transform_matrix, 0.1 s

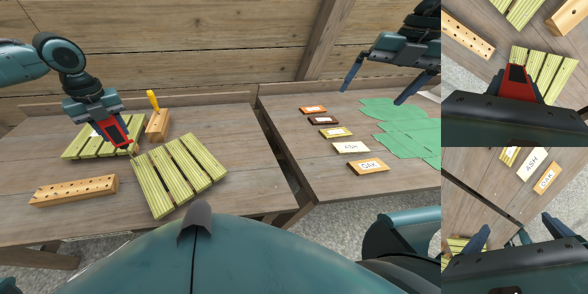R 419 -444 317, 1 1 -100, -64 -77 -1, 110. L 469 258 210, 2 2 -100, 48 -88 -1, 42. Base. Camera 106 -11 502, 68 -8 -73, -12 -99 0
right matrix: 0.771 -0.637 0.011 0.419 -0.637 -0.771 0.009 -0.444 0.002 -0.014 -1.000 0.317; gripper: 0.110
left matrix: 0.876 0.482 0.021 0.469 0.481 -0.876 0.021 0.258 0.029 -0.008 -1.000 0.210; gripper: 0.042
base: 0.000 0.000 0.000

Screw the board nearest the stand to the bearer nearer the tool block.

right matrix: 0.771 -0.637 0.008 0.421 -0.637 -0.771 0.008 -0.443 0.001 -0.011 -1.000 0.317
left matrix: 0.881 0.472 0.023 0.469 0.472 -0.882 0.016 0.260 0.027 -0.003 -1.000 0.193; gripper: 0.032
